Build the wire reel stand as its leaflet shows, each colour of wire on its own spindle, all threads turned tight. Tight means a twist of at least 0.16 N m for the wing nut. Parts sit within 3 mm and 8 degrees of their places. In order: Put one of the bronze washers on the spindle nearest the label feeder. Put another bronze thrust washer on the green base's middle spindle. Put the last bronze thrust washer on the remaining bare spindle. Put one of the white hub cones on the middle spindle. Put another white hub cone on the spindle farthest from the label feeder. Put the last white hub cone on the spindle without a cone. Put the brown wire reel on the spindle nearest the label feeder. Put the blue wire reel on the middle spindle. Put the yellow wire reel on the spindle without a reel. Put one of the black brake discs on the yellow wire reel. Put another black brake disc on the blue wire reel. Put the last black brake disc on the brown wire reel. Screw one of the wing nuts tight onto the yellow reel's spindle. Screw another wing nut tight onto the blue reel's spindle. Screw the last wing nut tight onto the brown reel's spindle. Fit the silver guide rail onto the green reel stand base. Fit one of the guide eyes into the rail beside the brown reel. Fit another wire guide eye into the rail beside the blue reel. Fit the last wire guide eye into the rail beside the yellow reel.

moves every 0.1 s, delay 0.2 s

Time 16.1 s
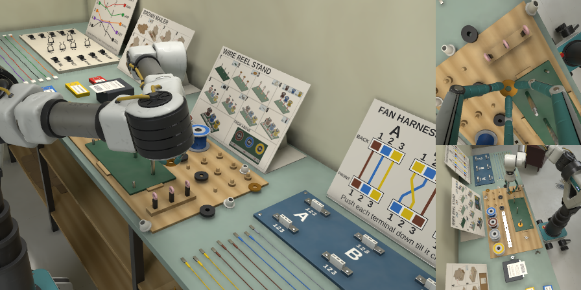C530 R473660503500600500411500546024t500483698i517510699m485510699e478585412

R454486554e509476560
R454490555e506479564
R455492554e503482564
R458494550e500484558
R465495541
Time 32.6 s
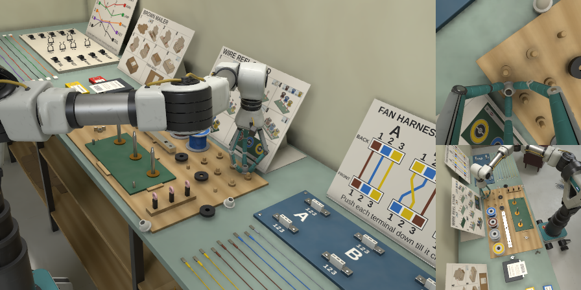C530 R528681524500600500411500546021t500484700i514509700m485509699e486593442

Rt500514494i482488491m519489492
Rt500516494i480487491m521488491
R498499500
R498497500
R497490500t500514495m521489492
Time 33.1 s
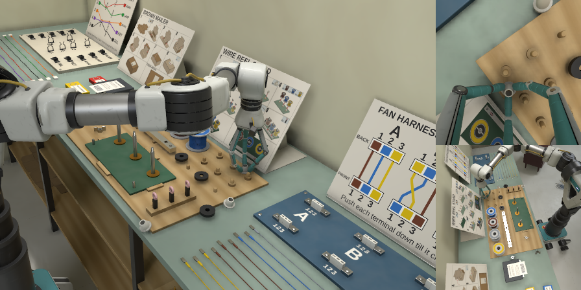C530 R528681524500600500411500546017t500487698i512508699m486508699e486593442

R495480501
R484469503e498487496
R470462506e496482491
R453464509e496482490
R441470511e496484490
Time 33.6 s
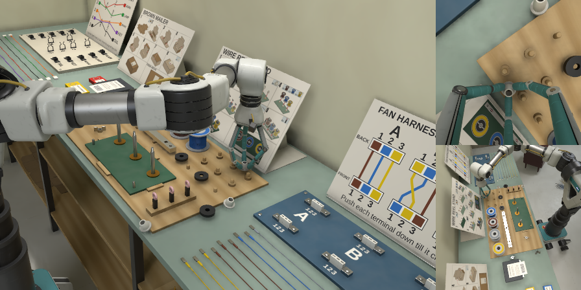C530 R527677524501600500411500546017t500486698i513508699m486508699e486591441

R434477512e497488493
R430481513e497488494
R429481513e498487497
R428482512e497486502
R429481512
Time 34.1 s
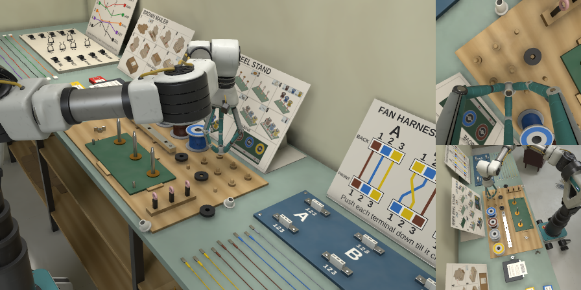C530 R507666527501600500411501546017t500486698i513508699m486508699e484584438

R429482513
R429482513
R429482513
R429482513e497483518
R430481513e496481521
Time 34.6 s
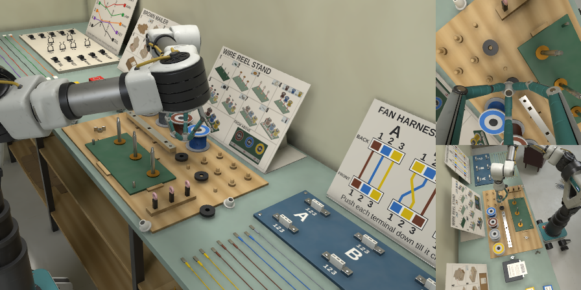C530 R479659532501600500411501546017t500486698i513508699m486508699e483578440

R432482512e495480523
R437484511e495483524
R448487509i480489491e495486522
R461490507e496489515
R476493504
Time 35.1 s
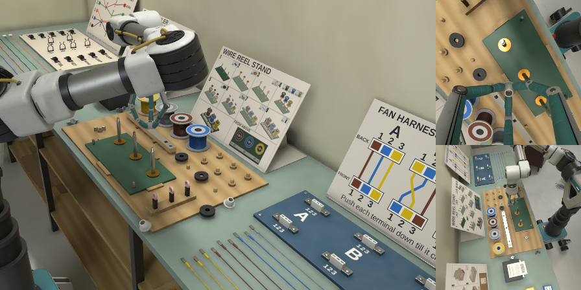C530 R453653536501600500411501546017t500486698i513508699m486508699e481571450

hold
R494498500500500501500
R497499500
hold
hold
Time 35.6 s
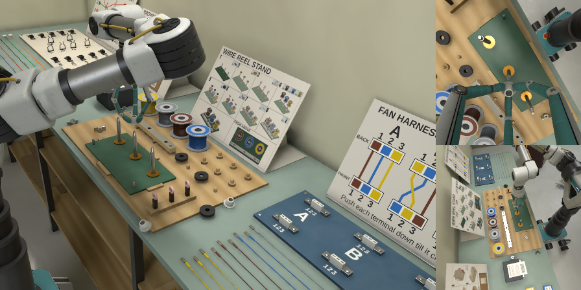C530 R443650537501600500411500546017t500487698i512508699m486508699e480568454

R500505496
R500510491501500501500
R500515489
R500517490
R499518495
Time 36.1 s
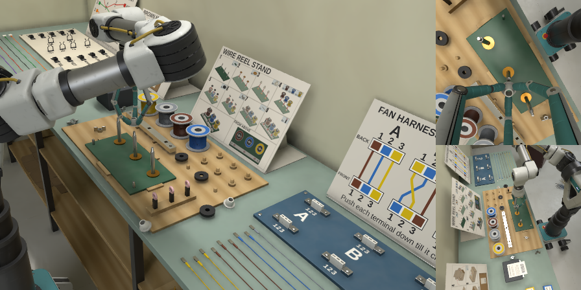C530 R444652536500600501411499546017t500487698i512508699m486508699e480568453

R499518498
R499518500i481488491m522489491
R499519500
R499525500e504512500
R498532500501500500500
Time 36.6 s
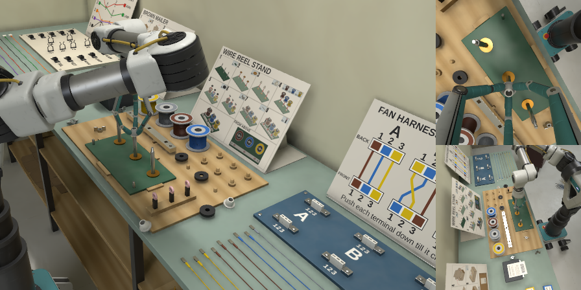C530 R444659534499600501411499546017t500487698i512508699m486508699e482573451

R498538501
R498539501
R499534500
R499526500t500510497i484492494m515491494
R499517500t500503499i495497498m505497498
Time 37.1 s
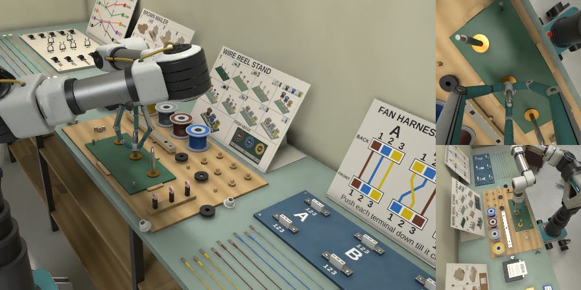C530 R444672534499600501411498546017t500487698i513508699m487509699e484579453

Rt500499500i501500500m499500500
Rt500499500i501500500m499501500
Rt500499500i501501500m499501500
Rt500498500i502501500m499501500
Rt500494500i504503500m496502500
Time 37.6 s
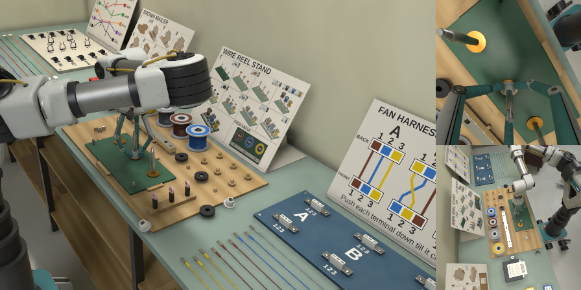C530 R444678534499600502411498546021t500484699i515509699m485510699e485584454

Rt500494500m496502500
Ri503502500
R499498501t500498500m498500500
R498489501
R499476500
R501458498
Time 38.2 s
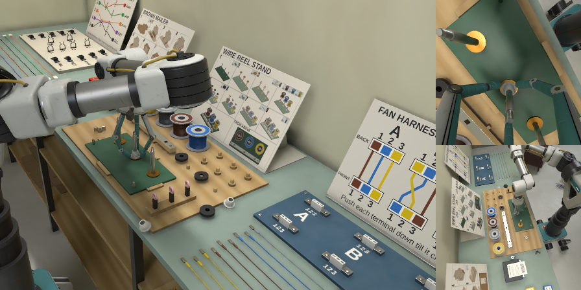C530 R444678534499600502411498546033t500478699i520512699m481512699e485584454

R505443495e492470481
R514437488e491469468
R525438479501500501500
R538451468503500502500
R549466460505500504500
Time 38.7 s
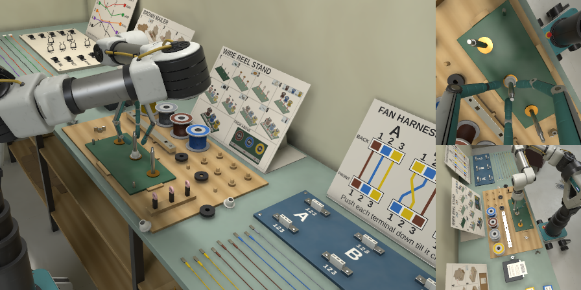C530 R446663533499600502411498546033t500477699i520512699m480512699e483576449

R556484454506500504500e490524422
R560498452506500504500e487530425
R561507451506500504500e484532431
R561512451506500503500e481531437
R561513451506500503500
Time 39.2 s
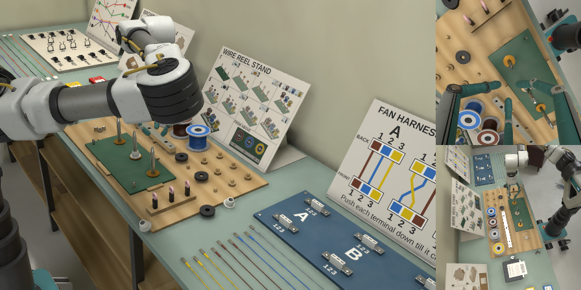C530 R464651519494599509411491545033t500477699i520512699m480512699e480579423

R560513451505500503500
R560513451505500503500
R560514451505500503500
R560515451506500503500
R559517451506500503500e487514477
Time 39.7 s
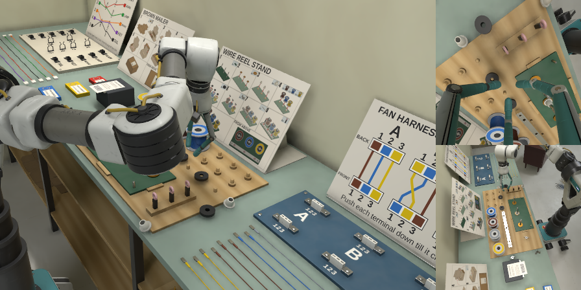C530 R488656502489598517412482544033t500477699i520512699m480512699e473590401

R555524455506500503500e490511484
R549531460505500502500
R537532470504501502500
R525528479503501501500
R513518488
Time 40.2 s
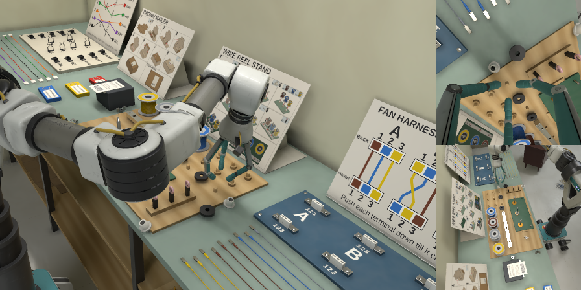C530 R511664485483596524413474542033t500477699i520512699m480512699e469596393

R505509494
hold
R499500500
hold
hold
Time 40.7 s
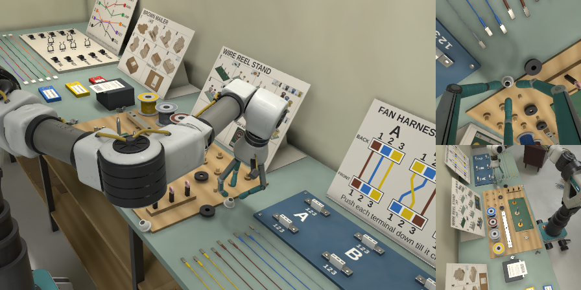C530 R518672480482595527414472542033t500477699i520512699m480512699e468598392

R498506503499499500500
R497513506498499501500
R496521508
R495524509
R495522508
R495518506t500501500i498499500m501499500
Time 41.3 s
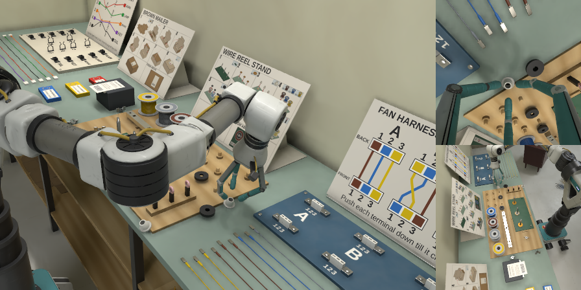C530 R517675481481595526414472542033t500477699i520512699m480512699e470598394

R496512504t500503500i496498500m503498500
hold
Rt500503501i496498501m503498501
Rt500503501i496498501m503498501
Rt500504500i496497500m504498500
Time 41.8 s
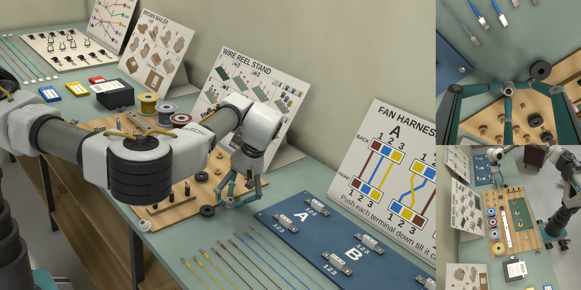C530 R516682483481595525414472542027t500480699i517510699m482510699e471599395

Rt500505500i495496500m505497500
Rt500501500i499499500m505497500
Rt500506498i492495497m508496497
Rt500512495i484491492m515492493
Rt500517493i477487489m521488490
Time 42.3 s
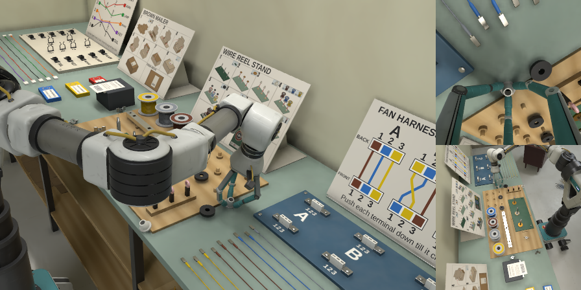C530 R516682483481595525414472542020t500483700i513508701m486508701e471599395

R498497501
R497490501t500515495m522488490
R493480504i478487490
R481472511498500498500
R466467520496500497500e498491497
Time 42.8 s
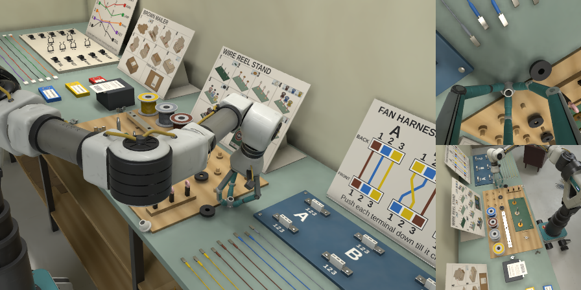C530 R516682483481595525414472542018t500485698i513508700m486508700e471599395

R453467528494500495500e500490501
R444468533492500495500e504488507
R440470536492500495500e508486512
R439470537492500495500
R439471537492500495500
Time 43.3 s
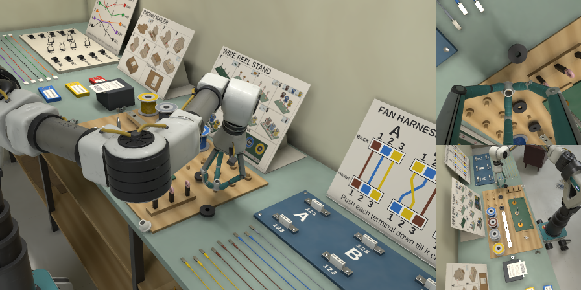C530 R504671490485597520413478543018t500485698i513508700m486508700e470596395

R438471537492500495500
R438471537492500495500
R438471536492500495500e516470542
R441472535493500495500
R445475532493500495500
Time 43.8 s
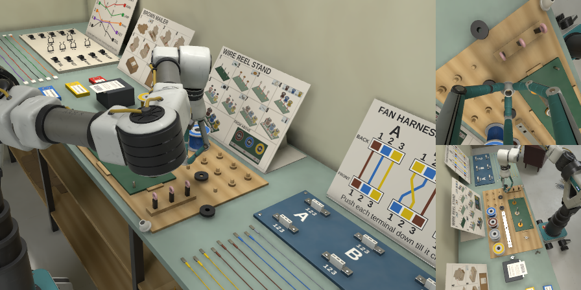C530 R481660503493599510412489545018t500485698i513508700m486508700e475589405

R455479526494500496500
R465484520
R478490512498500499500
hold
hold
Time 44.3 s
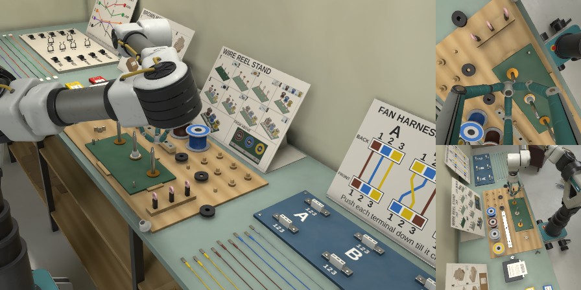C530 R462651514500600501411499546018t500485698i513508700m486508700e480577423

hold
hold
R500505496501500503500
R500511491503500505500
R501516490503500505500
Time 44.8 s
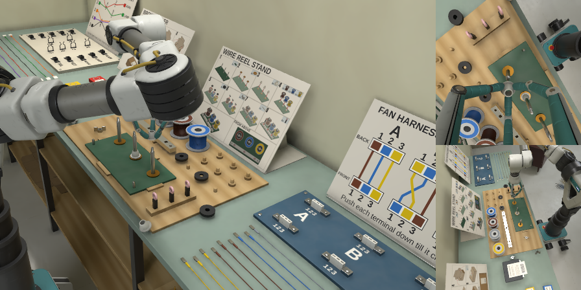C530 R460650515500600501411500546018t500485698i513508700m486508700e480576426

R500517491503500504500
R500517495e499512489
R499517498e499507493
R499517499e500506497
R499519500e501508497
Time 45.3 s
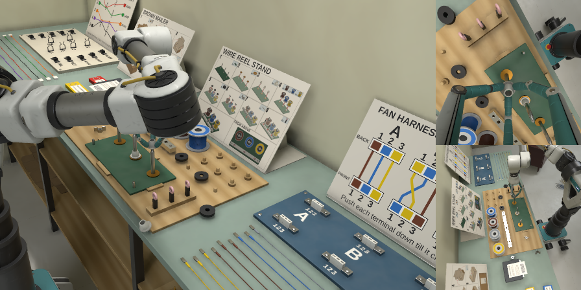C530 R460656512494600504411493546018t500485698i513508700m486508700e480581420

R499525500
R498533500
R498539500
R498540501
R498533500
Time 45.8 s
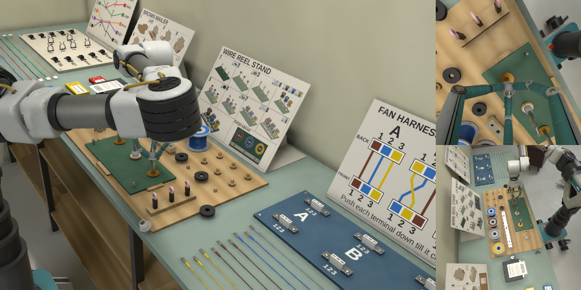C530 R460666512494600504411493546018t500485698i513508700m486508700e480584420

R498525500i479487490m521488491
R499515500t500509497i485491494m515492494
R499509500t500499500i498498498m503499498
Rt500492501i507503499m495503499
Rt500492501i508504500m493504500
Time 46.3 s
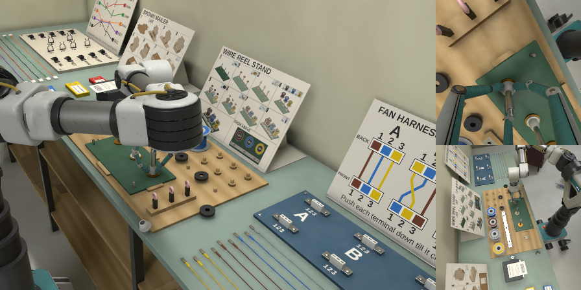C530 R460677512494600504411493546018t500485698i513508700m486508700e482590421

Rt500493501i508504501m493504501
Rt500498501i503502501m497502501
hold
Rt500501500i499500500
R499497501
R499490501
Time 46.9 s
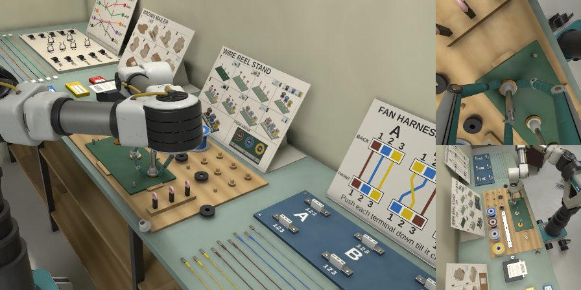C530 R460678512494600504411493546036t500476700i521512700m479512700e482591421

R499479501
R498464500e496483494
R498451500
R498443500
R498443500
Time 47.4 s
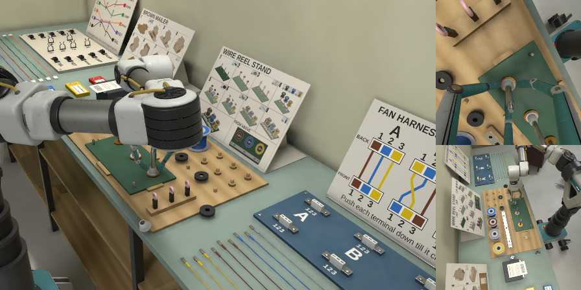C530 R460672512494600504411493546035t500477700i520512700m479512700e482589420

R498451500
R498462500
R498476500
hold
hold
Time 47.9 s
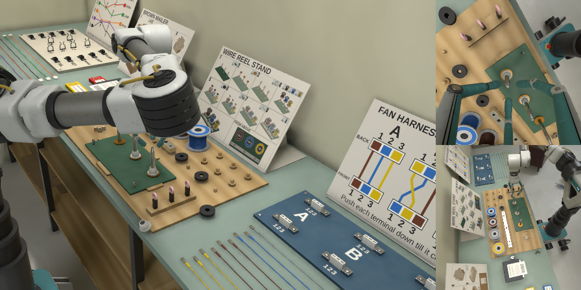C530 R460653512494600504411493546035t500477700i520512700m479512700e479580419

hold
hold
hold
B497506496
B493517489
B488531481
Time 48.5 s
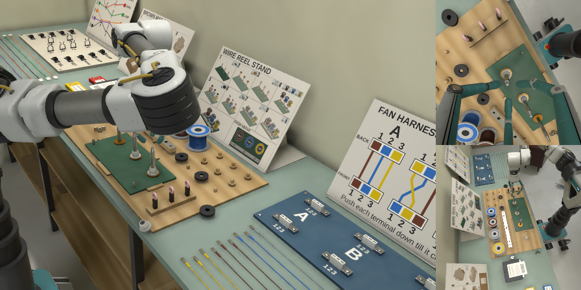C530 R460652512494600504411493546035t500477700i520512700m479512700e479579419

B483543474
B479552468
B477557464
B476560461
B476560461
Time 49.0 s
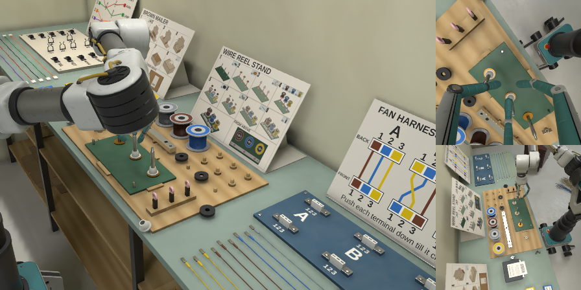C530 R444652513495600504416493553035t500477700i520512700m479512700e459578421

B477557463
B479551466
B482544471
B486534478
B491522486
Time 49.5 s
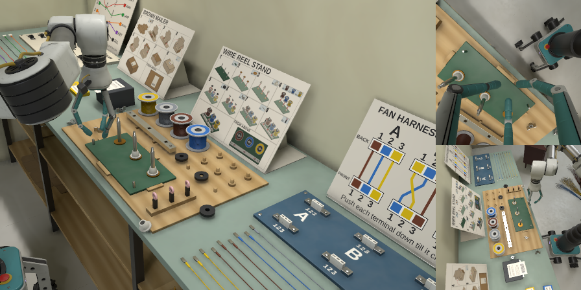C530 R420651518495600505423493564035t500477700i520512700m479512700e422579422

B496509494
hold
hold
hold
hold
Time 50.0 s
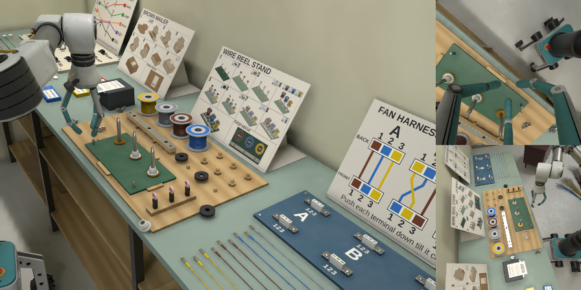C530 R414652519495600505426493567035t500477700i520512700m479512700e409580423

hold
hold
hold
hold
hold
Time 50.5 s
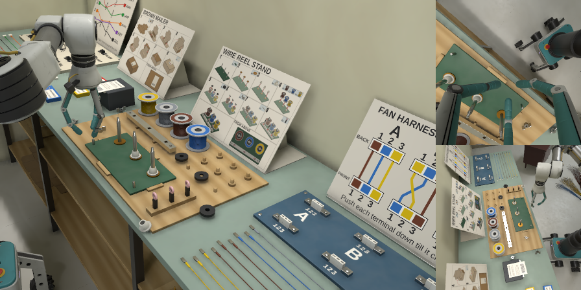C530 R414652519495600505426493567035t500477700i520512700m479512700e410579424

R500490498
R502484494500501499500
R510487479502505496500
R518497464504509494500
R526509450506513492500
R531517443506515491500
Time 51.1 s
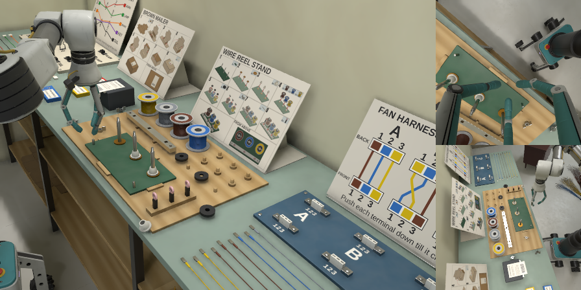C530 R416649517496600506426494567035t500477700i520512700m479512700e408579422

R532521440507515490500
R532523440507515490500
R532523439507515490500
R532523439508516490500
R533523439508516491500
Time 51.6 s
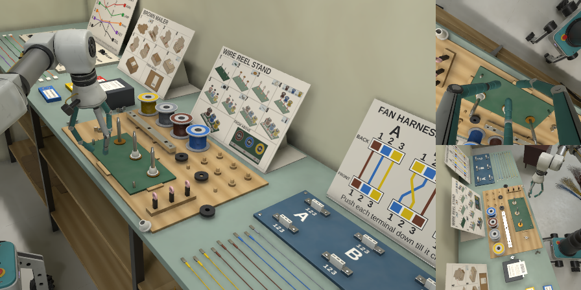C530 R429654497509599514439494579035t500477700i520512700m479512700e392593400

R533523439509515491500
R533523439509515491500
R532524439509514491500
R531523441509514492500
R529521445509513492500
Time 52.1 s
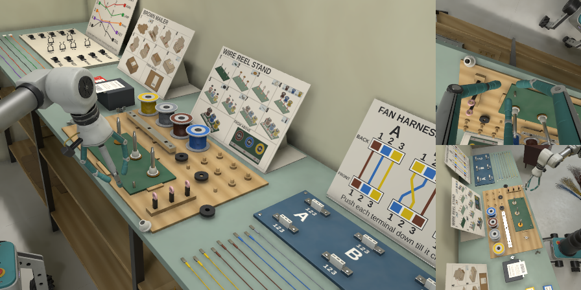C530 R443663474523595523455489589035t500477700i520512700m479512700e370605386

R524516455508511494500
R517512466506508495500
R510506480
R504503490
hold
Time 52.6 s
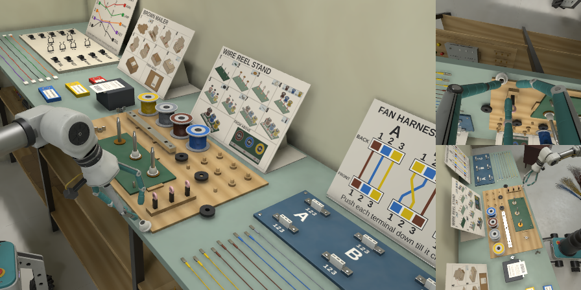C530 R456671455535589529469482593035t500477700i520512700m479512700e355609381

R499499499500501499500
hold
Re500516502
R499499501500500500500
hold
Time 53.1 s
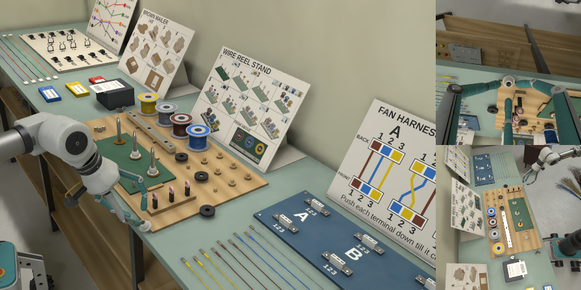C530 R457672452537588529471481594035t500477700i520512700m479512700e353609381

R500500502
R502504505498500502500
R505510507497500503500
R507517509
R508521509
R507521508
